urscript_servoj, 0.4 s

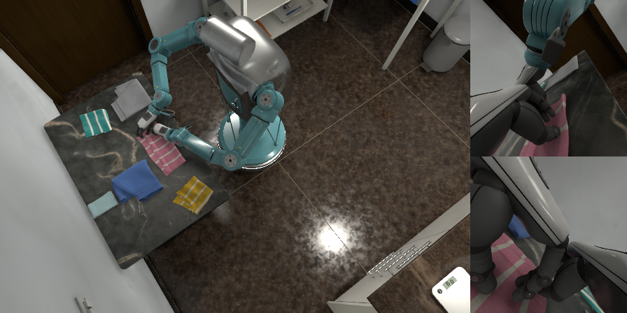R joints 61 40 -76 107 -1 -60 75, 601 -134 774, 40 5 -92, 91 12 40, 20, tips 15 29 124, 21 65 126, 4 64 125. L joints 70 19 -81 89 48 -30 13, 534 -88 771, 16 -30 -94, -44 83 -34, 19, tips 15 -31 124, 21 -64 126, 4 -65 125. Torso joints 207. Base. Camera 637 798 2409, -19 -31 -93, -81 58 -3
servoj([1.0707, 0.6912, -1.3203, 1.8676, -0.0198, -1.0394, 1.3158]) # right
rq_move(202) # right
set_thumb([0.015, 0.029, 0.124]) # right
set_index([0.021, 0.065, 0.126]) # right
set_middle([0.004, 0.064, 0.125]) # right
servoj([1.2156, 0.3376, -1.4180, 1.5620, 0.8452, -0.5297, 0.2213]) # left
rq_move(205) # left
set_thumb([0.015, -0.031, 0.124]) # left
set_index([0.021, -0.064, 0.126]) # left
set_middle([0.004, -0.065, 0.125]) # left
set_torso([0.207])
set_base([0.000, 0.000, 0.0000])

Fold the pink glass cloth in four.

servoj([1.0908, 0.6827, -1.3093, 1.8016, 0.0100, -0.9852, 1.2936]) # right
rq_move(201) # right
set_thumb([0.016, 0.029, 0.124]) # right
servoj([1.2097, 0.3365, -1.4212, 1.5545, 0.8438, -0.5243, 0.2190]) # left
rq_move(185) # left
set_thumb([0.016, -0.023, 0.125]) # left
set_index([0.021, -0.065, 0.126]) # left
set_middle([0.004, -0.064, 0.125]) # left
